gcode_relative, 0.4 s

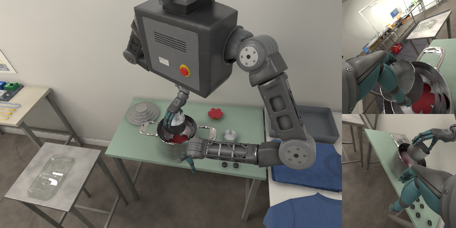R -142 -95 215, -7 -15 -99, 46 87 -17, 79, tips 15 0 124, 21 93 125, 4 94 126, -12 94 122. L 14 155 238, -14 -1 -99, 99 0 -14, 96, tips 15 18 120, 21 -112 120, 4 -112 122, -13 -109 120. Base. Camera -562 -513 1171, 45 54 -71, 68 -72 -11

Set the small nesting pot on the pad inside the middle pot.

T1 G91 G1 X0.0 Y0.0 Z0.0 A0.0 B0.0 C0.0 S78.6
T2 G91 G1 X1.6 Y-1.4 Z-28.2
T2 M100 (thumb) 0.4 1.8 -0.1
T2 M100 (ring) 0.0 1.8 0.8
